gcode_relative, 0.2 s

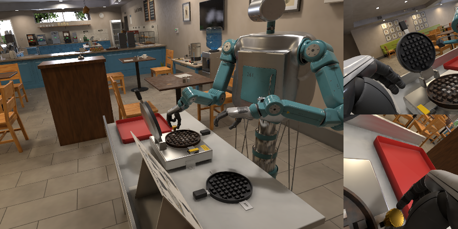R 468 -289 107, 0 0 -100, 32 -95 0, 21, tips 15 22 124, 16 72 125, 6 44 74. L 442 69 219, 12 -58 -81, -81 42 -41, 56, tips 15 -11 125, 21 -82 126, 4 -83 125. Base. Camera 1176 737 652, -52 -77 -35, -81 58 -6

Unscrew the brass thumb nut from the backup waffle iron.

T1 G91 G1 X0.1 Y0.0 Z-1.5 A0.0 B0.1 C0.7 S15.7
T1 M100 (thumb) 0.1 2.6 0.0
T1 M100 (index) 0.1 -2.3 0.0
T2 G91 G1 X0.0 Y0.0 Z0.0 A0.0 B0.0 C0.0 S56.2
